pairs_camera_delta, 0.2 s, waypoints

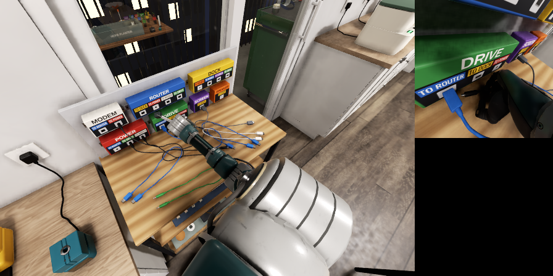R -146 -32 882, -30 51 81, 34 -73 59, 13, tips 17 27 106, 17 67 107, 7 43 74, -10 40 66, -21 39 60. Base. Head -52 52. Camera 672, 0 -62 -79

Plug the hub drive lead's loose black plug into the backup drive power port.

grip=+1 thumb thumb_x=+0 thumb_y=+0 thumb_z=+0 index index_x=+0 index_y=+0 index_z=+0 middle middle_x=+0 middle_y=+0 middle_z=+0 ring ring_x=+0 ring_y=+0 ring_z=+0 little little_x=+0 little_y=+0 little_z=+0 | base forward=+0 left=+0 turn_left=+0.0
